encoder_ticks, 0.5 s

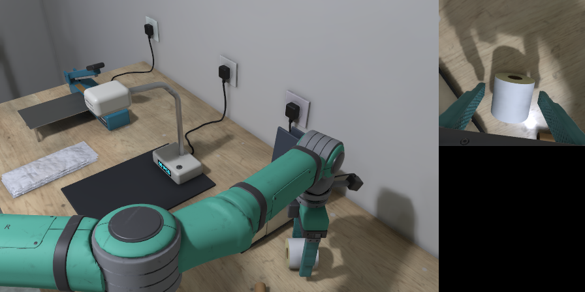R joints 15 90 -97 59 -86 84 -131, 797 156 37, 0 0 -100, -10 -99 0, 94. Camera 559 -417 767, 8 80 -59, 100 -10 0
2221,3068,939,2714,1065,2999,556,94

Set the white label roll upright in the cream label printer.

2226,3067,940,2721,1063,2993,558,54
